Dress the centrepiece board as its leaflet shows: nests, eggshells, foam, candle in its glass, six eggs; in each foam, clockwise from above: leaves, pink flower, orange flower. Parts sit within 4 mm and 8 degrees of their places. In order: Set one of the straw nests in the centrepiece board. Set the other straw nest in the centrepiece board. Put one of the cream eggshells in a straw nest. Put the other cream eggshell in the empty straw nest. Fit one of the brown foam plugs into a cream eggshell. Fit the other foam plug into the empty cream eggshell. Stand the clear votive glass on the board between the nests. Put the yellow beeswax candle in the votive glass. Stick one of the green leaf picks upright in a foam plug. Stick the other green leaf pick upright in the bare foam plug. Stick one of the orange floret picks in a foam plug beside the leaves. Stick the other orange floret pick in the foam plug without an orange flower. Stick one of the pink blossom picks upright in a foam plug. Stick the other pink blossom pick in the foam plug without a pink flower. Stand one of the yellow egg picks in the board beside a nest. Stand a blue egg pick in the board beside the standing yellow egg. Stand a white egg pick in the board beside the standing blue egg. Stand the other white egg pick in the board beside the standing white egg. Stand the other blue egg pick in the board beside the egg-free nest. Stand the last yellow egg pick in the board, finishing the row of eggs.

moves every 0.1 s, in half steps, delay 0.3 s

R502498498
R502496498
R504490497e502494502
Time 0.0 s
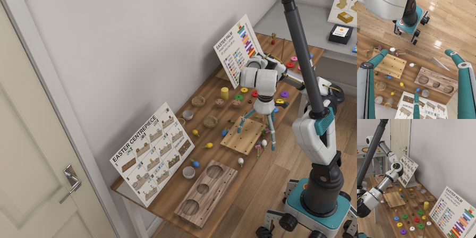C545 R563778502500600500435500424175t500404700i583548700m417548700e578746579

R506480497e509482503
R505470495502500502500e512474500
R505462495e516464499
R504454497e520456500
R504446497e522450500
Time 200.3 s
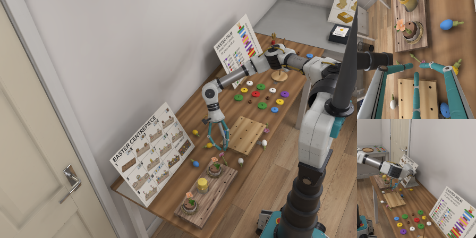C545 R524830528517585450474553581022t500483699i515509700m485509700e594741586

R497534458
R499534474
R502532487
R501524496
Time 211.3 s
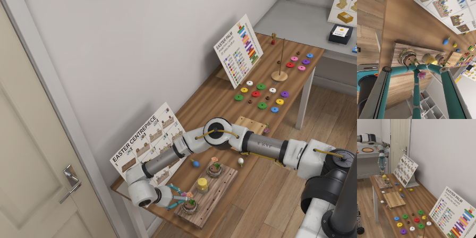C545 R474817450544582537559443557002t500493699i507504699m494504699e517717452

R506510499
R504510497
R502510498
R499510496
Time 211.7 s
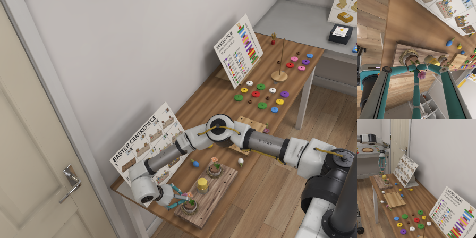C545 R475818450544582536559444557002t500493699i507504699m494504699e518718453

R500508498
R500504498
hold
hold
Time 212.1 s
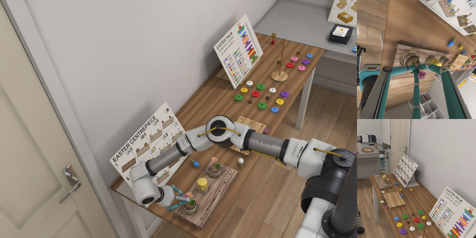C545 R475821450544582536559444557002t500493699i507504699m494504699e517720452

hold
R502498498t500501500i497499499m503499499
Rt500499500i500500501m500500501
Ri501501500m499501500
Rt500498500i501501500m499501500
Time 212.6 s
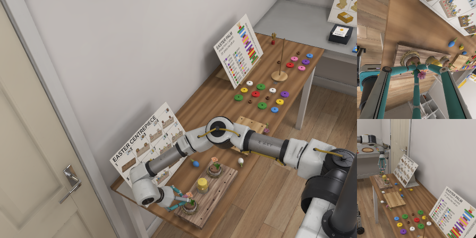C545 R475821450544582536559444557002t500493699i507504699m494504699e517720452

Rt500497500i502501499m498501499
Rt500497500i502502500m498501500
Rt500492500i507504500m492504500
Rt500487500i512507500m488507500
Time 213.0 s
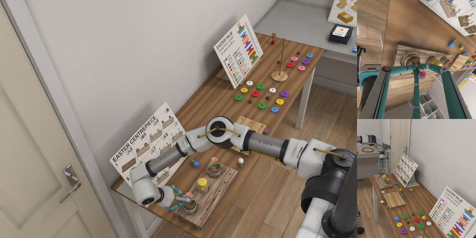C545 R475821450544582536559444557007t500490699i509505699m492505700e517720452

Rt500484500i514508500m486508500
Rm490506500
hold
hold
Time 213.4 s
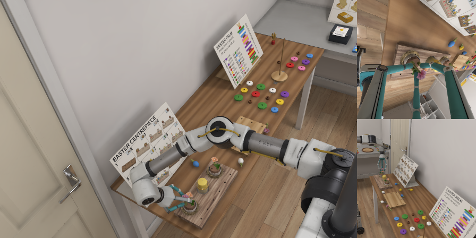C545 R475821450544582536559444557033t500477699i520512699m481511699e517720452

R496498490
R487498482
R476494468
R466490457
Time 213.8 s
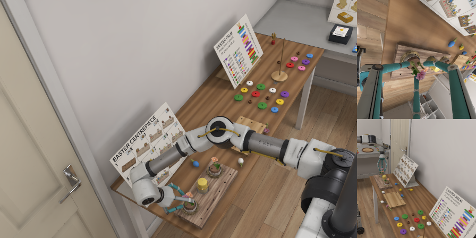C545 R475821450544582536559444557044t500472699i525515699m476514700e517720452

R464484456
R471478462500500502500
R481478475
hold
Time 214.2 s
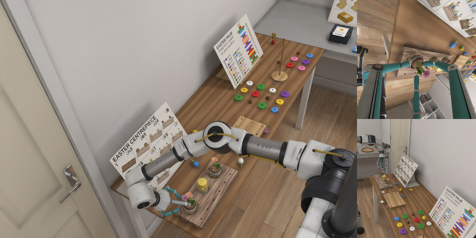C545 R469820443544582536559443557044t500472699i525515699m476514700e513721445

hold
hold
hold
hold
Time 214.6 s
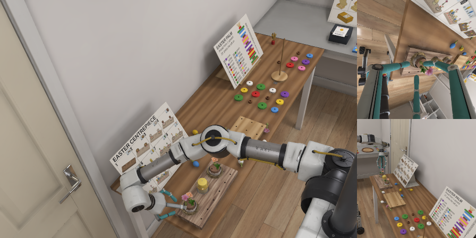C545 R467818441543583536560444558044t500472699i525515699m476514700e512720443

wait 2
R501480504t500504500i496498500m504497500
R498460514502502502500
R495440540506510509500t500504500i496498500
R493430564509518515500i498498499m503498499
R493422587512526520500t500504499i495497499m506497498
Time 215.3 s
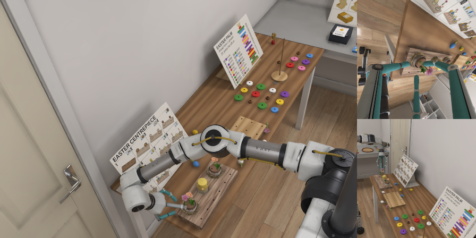C545 R467816442543583536560444557040t500474699i523514699m477513700e513719444

R493420599512532524500t500501500i499499500m502499500
R498424602513538528500t500503499i496498499m504498499
R508432604514540532500t500499501i502501501m497502501
R524442603516544532500e565446568
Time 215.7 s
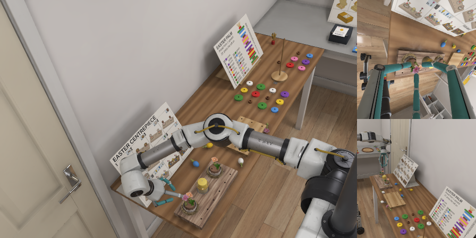C545 R465804454539585536571447547030t500478699i519511698m483510698e518709454

R538450603516546534500e574452572
R552460597514548534500
R559468593513550536500
R567474590511552537500
